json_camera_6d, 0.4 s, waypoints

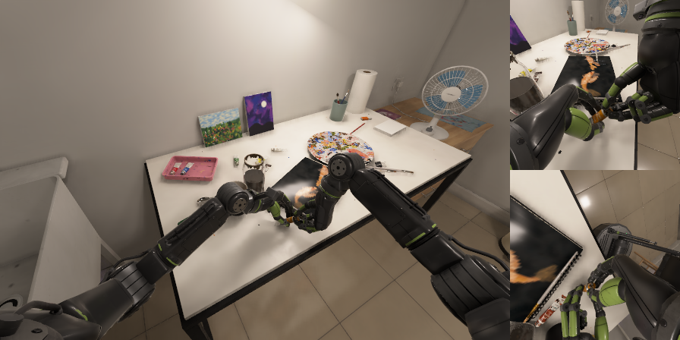R 132 144 636, -69 30 66, 38 92 -3, 6, tips 15 37 124, 24 59 125, 6 57 126, -9 41 59, -21 41 54. L 103 152 659, 55 76 34, -40 60 -69, 18, tips 16 -30 124, 24 -62 126, 6 -63 126, -10 -41 59, -22 -40 53. Camera 590, 0 -76 -65
{"right": {"position": [0.132, 0.144, 0.636], "rotation": [0.620, -0.233, 0.750, 0.382, 0.924, -0.029], "gripper": 0.006, "thumb": [0.015, 0.037, 0.124], "index": [0.024, 0.059, 0.125], "middle": [0.006, 0.057, 0.126], "ring": [-0.009, 0.041, 0.059], "little": [-0.021, 0.041, 0.054]}, "left": {"position": [0.103, 0.152, 0.659], "rotation": [0.734, -0.242, -0.634, -0.400, 0.600, -0.692], "gripper": 0.018, "thumb": [0.016, -0.030, 0.124], "index": [0.024, -0.062, 0.126], "middle": [0.006, -0.063, 0.126], "ring": [-0.010, -0.041, 0.059], "little": [-0.022, -0.040, 0.053]}}

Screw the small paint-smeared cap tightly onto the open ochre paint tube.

{"right": {"position": [0.131, 0.144, 0.637], "rotation": [0.665, -0.116, 0.738, 0.301, 0.946, -0.123], "gripper": 0.016, "thumb": [0.015, 0.030, 0.125], "index": [0.024, 0.066, 0.126], "middle": [0.006, 0.063, 0.126], "ring": [-0.010, 0.041, 0.060], "little": [-0.021, 0.041, 0.054]}, "left": {"position": [0.104, 0.153, 0.659], "rotation": [0.734, -0.241, -0.635, -0.401, 0.600, -0.692], "gripper": 0.003, "thumb": [0.016, -0.037, 0.123], "index": [0.023, -0.057, 0.125], "middle": [0.006, -0.061, 0.125], "ring": [-0.010, -0.041, 0.059], "little": [-0.021, -0.040, 0.053]}}
